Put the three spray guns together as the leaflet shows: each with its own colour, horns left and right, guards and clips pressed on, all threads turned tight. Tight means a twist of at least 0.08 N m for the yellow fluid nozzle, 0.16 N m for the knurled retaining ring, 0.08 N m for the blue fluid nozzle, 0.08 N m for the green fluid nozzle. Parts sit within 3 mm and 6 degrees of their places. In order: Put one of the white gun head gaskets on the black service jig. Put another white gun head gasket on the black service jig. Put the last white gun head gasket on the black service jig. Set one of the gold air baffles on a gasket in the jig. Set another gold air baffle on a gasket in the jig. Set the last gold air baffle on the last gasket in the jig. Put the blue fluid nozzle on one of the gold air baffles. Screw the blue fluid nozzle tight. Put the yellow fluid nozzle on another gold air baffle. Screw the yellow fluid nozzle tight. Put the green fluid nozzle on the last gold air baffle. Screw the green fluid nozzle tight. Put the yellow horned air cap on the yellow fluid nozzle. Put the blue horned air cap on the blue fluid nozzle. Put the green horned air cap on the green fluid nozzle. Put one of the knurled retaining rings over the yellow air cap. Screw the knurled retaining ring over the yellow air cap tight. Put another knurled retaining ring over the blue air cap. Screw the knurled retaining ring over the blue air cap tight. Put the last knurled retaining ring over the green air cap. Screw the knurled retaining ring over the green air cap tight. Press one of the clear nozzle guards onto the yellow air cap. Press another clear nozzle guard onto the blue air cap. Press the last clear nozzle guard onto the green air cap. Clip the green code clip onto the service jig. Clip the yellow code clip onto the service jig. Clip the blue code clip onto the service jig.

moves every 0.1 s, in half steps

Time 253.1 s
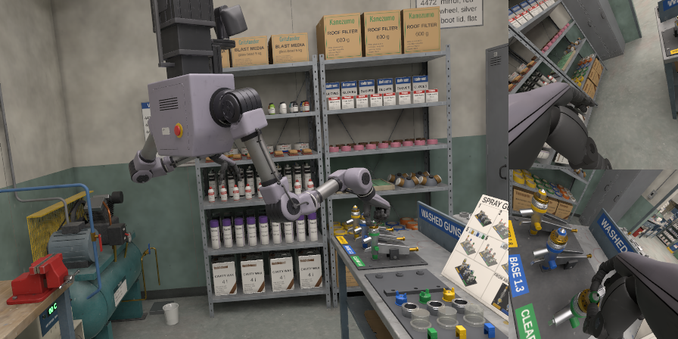C508 R604615626498600499586503550006t515531608i522560609m505545564r488541557l472539551e516578572 L464579740500600500424500435096t515512623i526395624m505394625r484394622l460398603e371554698

R499500498500600500500
R499500498498602501500
R499498498497602500500
R497498500497602500500
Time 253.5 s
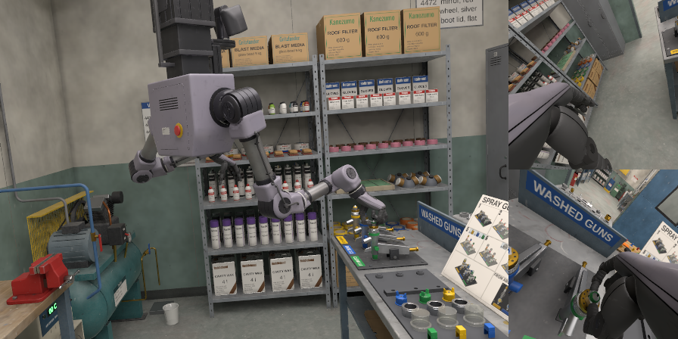C508 R603615626497600501597503478006t514531608i522560609m505545563r488542556l472540551e511577588 L464579740500600500424500435096t515512623i526395624m505394625r484394622l460398603e371554698

R497500500498602501500
R498500501498600501500
R498498501498598501500
R498498501498598501500
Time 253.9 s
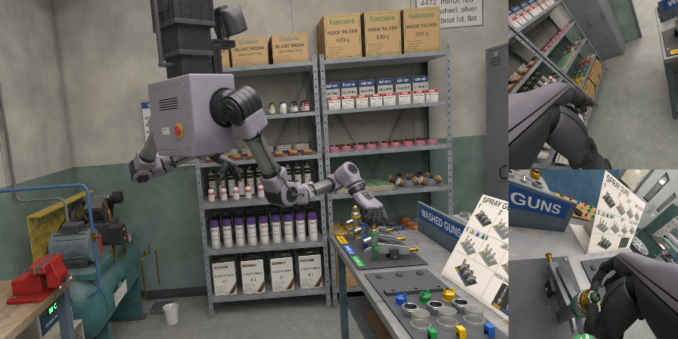C508 R603615626499600502556503417006t514531608i522560609m505545563r488542556l472540551e520570602 L464579740500600500424500435096t515512623i526395624m505394625r484394622l460398603e371554698

R497498502498602501500
R497498502500596500500
R498498501500558500500
Rt504511495r500501499l500501500
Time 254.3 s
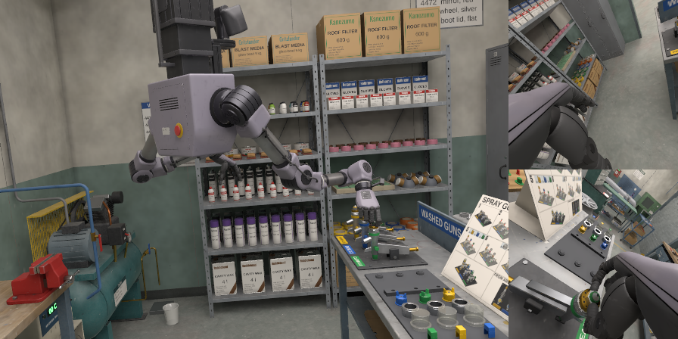C508 R602615627500600502495502400006t514531608i522560609m505545563r488542556l472539551e533559611 L464579740500600500424500435096t515512623i526395624m505394625r484394622l460398603e370554698

hold
hold
Rt502508497i499492496
R500498500500498500500t501503499i500497499
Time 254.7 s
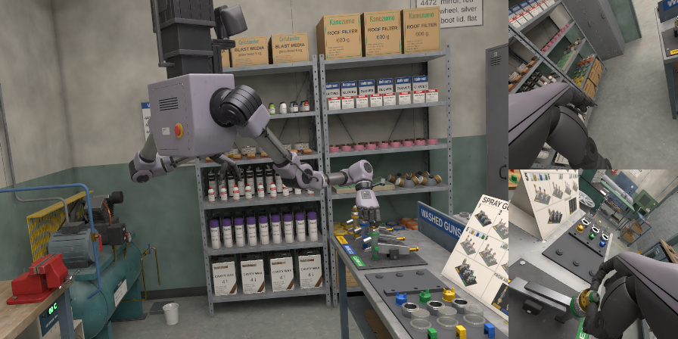C508 R602615627500600502495502400006t515531608i522560609m505545563r488543555l472540551e533559611 L464579740500600500424500435096t515512623i526395624m505394625r484394622l460398603e370553698

R500498500500496500500t499500500i500501500
R500498500500488500500t500499500
R502500499500456500500
R502500499500420500500t500499499i500501499
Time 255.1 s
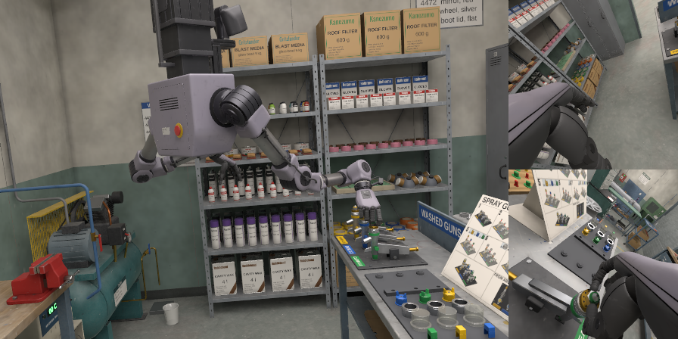C508 R603614627500600502510502401009t515529609i522562610m505545563r488543555l472540551e530562609 L464579740500600500424500435096t515512623i526395624m505394625r484394622l460398603e370553698

R499502496500402500500t500497499i500503499
R502500496500400500500t500496500i500504500
R503500498500398500500t500496500
R504500499502400499500t500498500m500500501r500499501l500499501
